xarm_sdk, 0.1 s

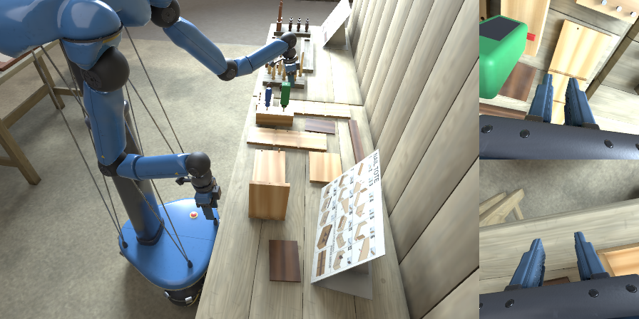R 324 -242 121, 12 -1 -99, 0 100 -1, 41. L 556 545 185, 16 4 -99, -15 99 1, 20. Base. Camera 531 -864 993, -12 71 -69, 99 16 -1
right.set_servo_cartesian([324.0, -242.2, 120.5, -179.2, 6.9, 179.8])
right.set_gripper_position(374)
left.set_servo_cartesian([555.7, 545.4, 184.5, 179.3, 9.7, -171.8])
left.set_gripper_position(182)
base.move(0.0, 0.0, 0.0)

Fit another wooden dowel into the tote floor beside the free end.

right.set_servo_cartesian([324.3, -242.2, 120.4, -179.2, 6.9, 179.8])
left.set_servo_cartesian([510.3, 572.7, 153.1, 179.0, 5.9, -173.6])
base.move(0.2, 0.1, 0.0)
